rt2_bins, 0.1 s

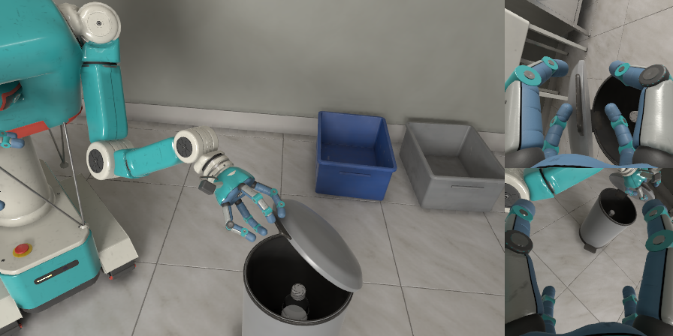R 410 -23 646, 24 81 -53, 86 -43 -27, 126, tips 0 -73 123, 72 0 123, 0 72 123, -72 0 123. L 697 324 532, 91 11 -39, 3 -98 -20, 60, tips 0 37 123, 37 0 123, 0 -37 123, -36 0 123. Camera 1084 -46 1078, -60 51 -61, 63 78 3

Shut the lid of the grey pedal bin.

0 128 128 128 128 128 128 0 128 128 128 128 128 128 128 128 128 128 128 128 124 119 112 141 132 121 133 128 128 128 128 128 128 128 128 128 128 128 128
